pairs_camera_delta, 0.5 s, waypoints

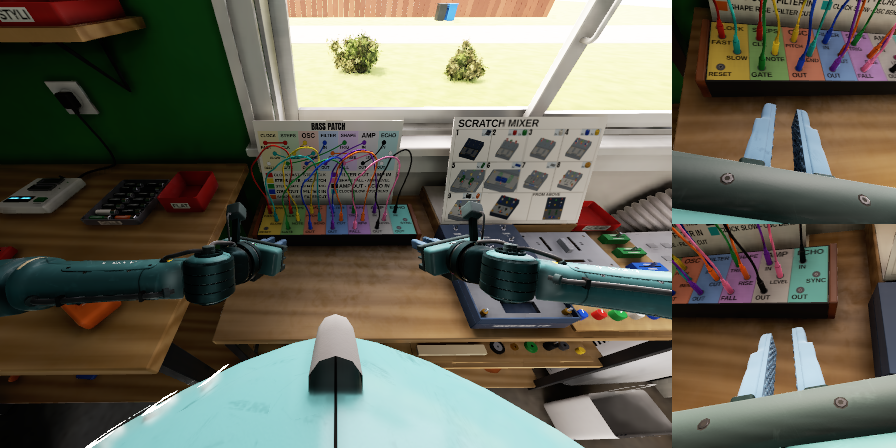R 195 44 523, -21 -13 97, 97 -19 18, 17. L -135 44 524, 19 -14 97, 97 18 -17, 17. Base. Head 0 46. Camera 559, 0 -70 -72

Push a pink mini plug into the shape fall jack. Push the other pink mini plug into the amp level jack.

done
